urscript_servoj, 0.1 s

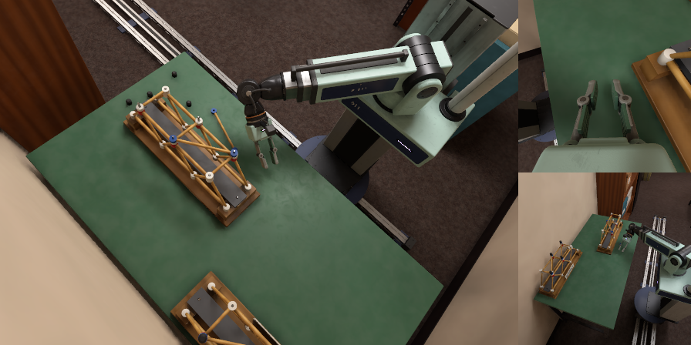R joints 39 79 18 18 -133 98 -111, 483 -142 58, 25 73 -63, 94 -33 0, 24. Torso joints 627. Base. Camera 902 44 1012, -35 -18 -92, -68 72 12
servoj([0.6877, 1.3780, 0.018, 0.018, -2.3164, 1.7147, -1.9450])
rq_move(192)
set_torso([0.627])
set_base([0.000, 0.000, 0.0000])

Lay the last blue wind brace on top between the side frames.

servoj([0.6861, 1.3777, 0.018, 0.018, -2.3168, 1.7135, -1.9440])
set_base([-0.001, -0.059, -0.0014])
